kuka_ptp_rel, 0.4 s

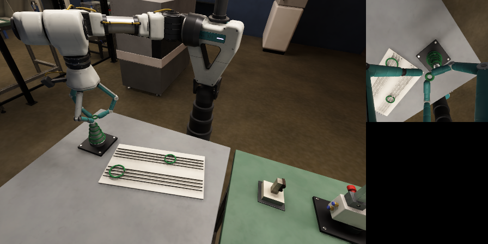R joints 95 51 -81 92 -89 100 17, 556 -229 115, 0 0 -100, -91 -41 0, 21, tips 0 -17 166, 15 8 167, -15 9 167. Torso joints 298. Camera 888 195 530, -73 -26 -63, -39 92 8

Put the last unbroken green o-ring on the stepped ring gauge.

PTP_REL {A1 -0.46, A2 1.23, A3 0.23, A4 -0.07, A5 -0.10, A6 -0.27, A7 -1.29}
GRIP(19.8)
